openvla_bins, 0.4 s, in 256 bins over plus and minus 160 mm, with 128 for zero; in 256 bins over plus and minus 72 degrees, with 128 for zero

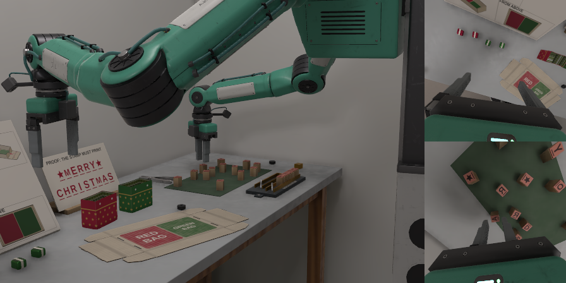R -33 54 1985, 0 98 19, 57 16 -81, 31. L -318 28 1195, 1 98 19, 35 -18 92, 110. Base. Camera 486, -1 -98 -19

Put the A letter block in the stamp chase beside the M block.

128 140 130 128 129 128 71 128 128 128 128 128 128 255 128 128 128
